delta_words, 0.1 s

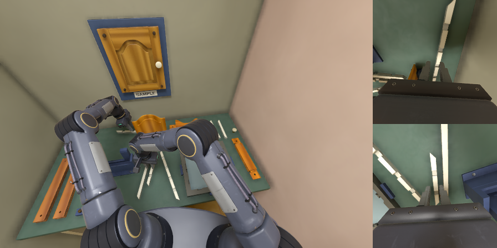R -195 706 336, 0 100 0, -100 0 8, 22. L -363 686 601, 20 98 9, -7 -8 99, 23. Base. Camera 769, 0 74 68, 100 0 0

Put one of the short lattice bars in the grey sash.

R left 3 down 14 tipaway 0 L right 7 down 22 away 17 cw 3 B500500500
